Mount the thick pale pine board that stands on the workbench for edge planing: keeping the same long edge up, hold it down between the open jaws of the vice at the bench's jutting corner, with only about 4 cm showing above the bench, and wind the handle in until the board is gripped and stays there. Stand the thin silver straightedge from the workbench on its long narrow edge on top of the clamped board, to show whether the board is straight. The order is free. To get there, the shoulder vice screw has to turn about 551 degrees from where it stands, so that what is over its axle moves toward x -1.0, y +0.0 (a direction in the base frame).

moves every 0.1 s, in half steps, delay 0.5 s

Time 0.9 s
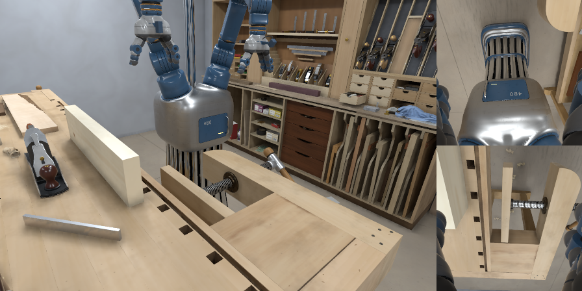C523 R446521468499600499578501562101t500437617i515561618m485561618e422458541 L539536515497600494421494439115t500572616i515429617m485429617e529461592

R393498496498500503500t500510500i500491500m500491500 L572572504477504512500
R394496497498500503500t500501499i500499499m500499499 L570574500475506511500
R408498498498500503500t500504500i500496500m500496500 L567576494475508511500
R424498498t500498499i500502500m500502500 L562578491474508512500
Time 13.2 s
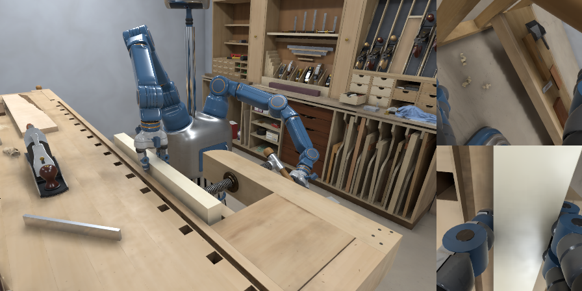C523 R445602451495600495577507564037t500481622i512541626m484540626e427511518 L579658486452547426431427499115t500572616i515429617m485429617e578589585

R501488503500500500500t500546459i500446477m503446475 L522460476
Rt500546458i500445475m503447477 L521446473
Rt500546459i500446477m503446475 L524426472
R498488503t500546458i500445475m503447477 L518412478
Rt500546459i500446477m503446475 L508398491
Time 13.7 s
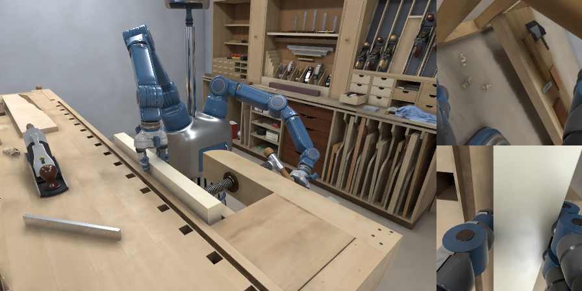C523 R445602451495600495577507564037t500481622i512541626m484540626e427511518 L580657485452547426431427499115t500572616i515429617m485429617e577589583

Rt500546458i500445475m503447477 L494392506t500503499
Rt500546459i500446477m503446475 L478396524t500504498
Rt500546458i500445475m503447477 L466408540t500505497
R498486503t500546459i500446477m503446475 L456424558
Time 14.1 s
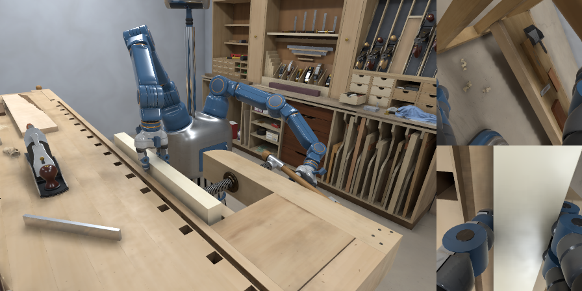C523 R446603450495600495577507564037t500481622i512541626m484540626e427511518 L585644479452547426431428499115t500570616i515429617m485429617e575583578

Rt500546458i500445475m503447477 L447440568t500506497
Rt500546459i500446477m503446475 L439462578t500506497
Rt500546458i500445475m503447477 L435484580t500506497
Rt500546459i500446477m503446475 L435508580
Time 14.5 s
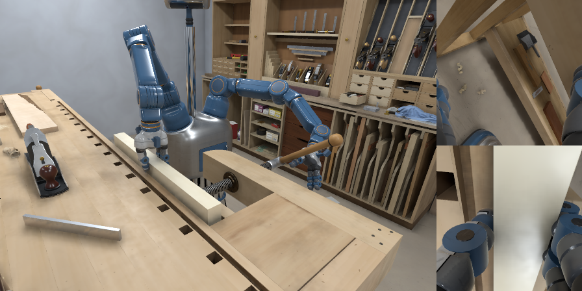C523 R445603450495600495577507564037t500481622i512541626m484540626e427511518 L583623481452547426431428498115t500569617i515429617m485429617e580562587

Rt500546458i500445475m503447477 L437530577
Rt500546459i500446477m503446475 L443550571t500501499
R499488502t500546458i500445475m503447477 L452568560
Rt500546459i500446477m503446475 L464582544t500499501
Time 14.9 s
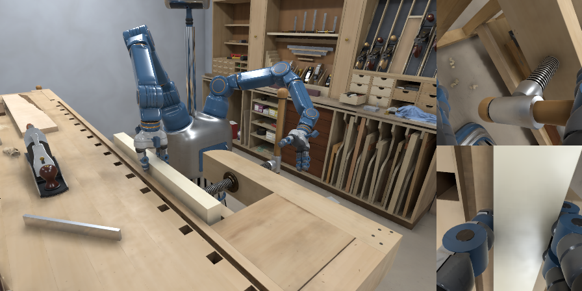C523 R445602450495600495577507564036t500481622i512541626m484540626e427511518 L573613493453547426431428498115t500572616i515429617m485429617e583549599

Rt500546458i500445475m503447477 L478592529t500498501
Rt500546459i500446477m503446475 L493596512t500497502
Rt500546458i500445475m503447477 L505596496t500496502
Rt500546459i500446477m503446475e499498502 L518592478t500496502e497580470
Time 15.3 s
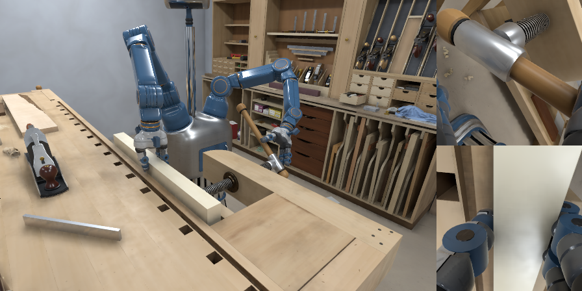C523 R445602450495600495577507564037t500481622i512541626m484540626e427511518 L559620510452547426431427498115t500575614i515429617m485429617e588552615

Rt500546458i500445475m503447477 L530584462t500496502e490574454
Rt500546459i500446477m503446475 L543570449t500496502
Rt500546458i500445475m503447477 L552554438
Rt500546459i500446477m503446475 L560532428t500496502
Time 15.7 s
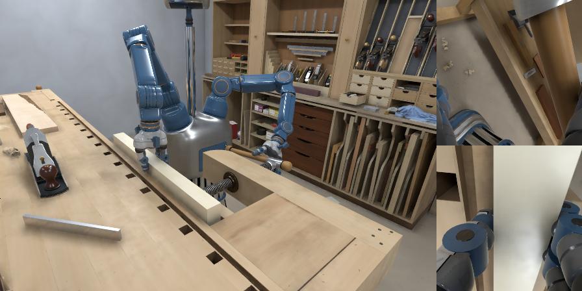C523 R445602450495600495577507564036t500481622i512541626m484540626e427511518 L555638515452547426432427499115t500575614i515429617m485429617e591566616

R499488502t500546458i500445475m503447477 L563512423
Rt500546459i500446477m503446475 L564488422t500496502
Rt500546458i500445475m503447477 L561466427t500496501
Rt500546459i500446477m503446475 L556444434t500495502
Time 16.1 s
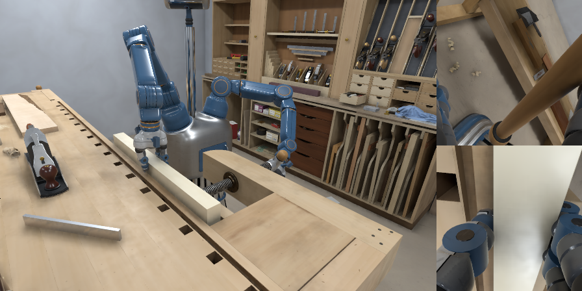C523 R445603450495600495577507564036t500481622i512541626m484540626e427512518 L561657507451547426432427499115t500573615i515429617m485429617e589582607

Rt500546458i500445475m503447477 L549426443t500495502
Rt500546459i500446477m503446475 L536408456t500494502
Rt500546458i500445475m503447477 L523396470t500495502
Rt500546459i500446477m503446475 L510390487t500496502
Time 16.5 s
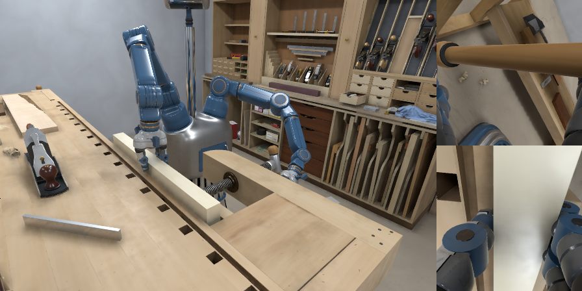C523 R445602450495600495577507564036t500481622i512541626m484540626e427512518 L575660489451547426431427500115t500572615i515429617m485429617e579589585

Rt500546458i500445475m503447477 L494390506
Rt500546459i500446477m503446475 L478394524
Rt500546458i500445475m504447477 L467400539t500503499
Rt500546459i500446477m503446475 L460406546t500505498
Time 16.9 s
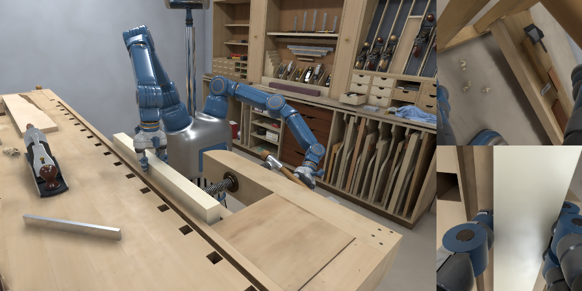C523 R445603450495600495577507564036t500481622i512541626m484540626e427512518 L583647479451547427431428500114t500565618i515429617m485429617e574586578

Rt500546458i500445475m504447477 L457410551t500507497
Rt500546459i500446477m503446475 L455414555
Rt500546458i500445475m504447477 L451424562t500506498
Rt500546459i500446477m503446475 L446440570
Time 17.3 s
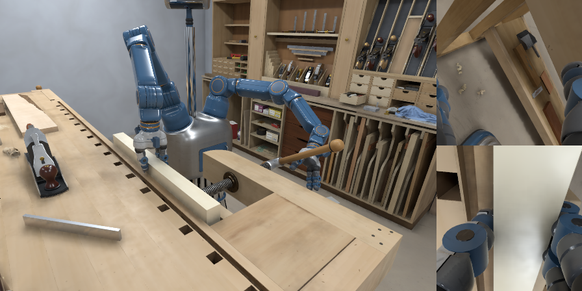C523 R445603450494600495577507564036t500481622i512541626m484540626e427512518 L583626479452547426431428499106t500558621i515429617m485429617e578567583

Rt500546458i500445475m504447477 L442458577e498446573
Rt500546459i500446477m503446475 L437482581e501464575
Rt500546458i500445475m504447477 L436506583e505482569
Rt500546459i500446477m504446475 L439530578e513506559
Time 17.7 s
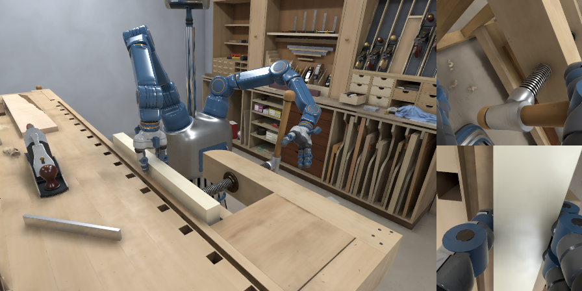C523 R445603450494600495577508564036t500481622i512541626m484540626e427512518 L573604490452547426431427498111t500562619i515429617m485429617e580542600

Rt500546458i500446475m504447477 L447546568e521528550
Rt500546459i500446477m503446475 L457550556e523540539
Rt500546458i500446475m504447477 L467546543e520542529
Rt500546459i500446477m503446475 L476538532e516538519
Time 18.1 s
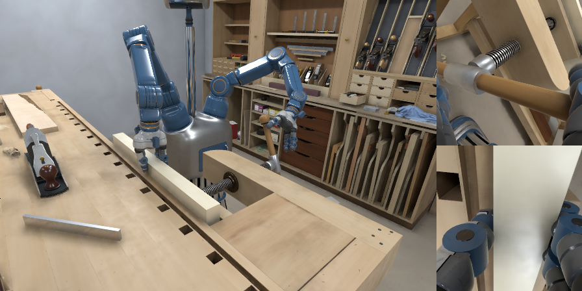C523 R445603450494600495577508564037t500481622i512541626m484540626e427511518 L560597507452547426431427498113t500565618i515429617m485429617e580533616

Rt500546458i500446475m504447477 L484532523e513532513
Rt500546459i500446476m503446475 L487528518t500498500e513530510
Rt500546458i500446475m504447477 L490526517t500496501
Rt500546459i499446476m503446475 L491528515t500493503
